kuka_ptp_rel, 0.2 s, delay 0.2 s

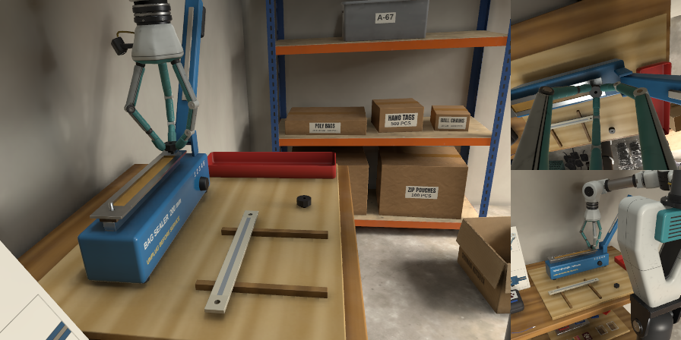R joints 97 27 -110 68 -78 77 -7, 633 -114 134, 0 0 -100, -71 -71 0, 19, tips 0 -16 198, 13 8 198, -13 9 198. Torso joints 439. Base. Camera 351 551 349, 18 -91 -36, -98 -17 -6

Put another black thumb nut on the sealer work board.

PTP_REL {A1 -0.75, A2 0.10, A3 1.45, A4 -0.31, A5 -0.89, A6 1.00, A7 -25.34}
GRIP(33.1)
